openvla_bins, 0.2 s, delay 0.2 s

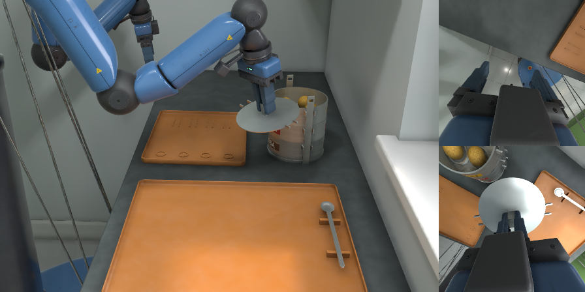R 107 -92 1233, 20 81 55, 61 34 -72, 14. L -221 -281 1714, 13 83 55, 13 53 -84, 94. Base. Camera 1494, 0 -89 -45

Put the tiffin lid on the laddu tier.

140 108 154 131 149 138 1 128 128 128 128 128 128 255 128 128 128
